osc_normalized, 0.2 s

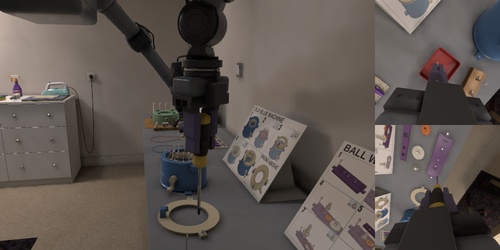R 313 -312 322, 0 0 -100, -84 -54 0, 30. L 453 451 75, 23 -36 -91, -85 -53 0, 3. Base. Camera 207 -793 473, 16 96 -23, 99 -17 1

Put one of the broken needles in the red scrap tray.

[0.000, 0.000, 0.000, 0.000, 0.000, 0.000, 1.00, 0.002, 0.000, -0.081, 0.000, 0.000, 0.000, 1.00, 0.000, 0.000, 0.000]
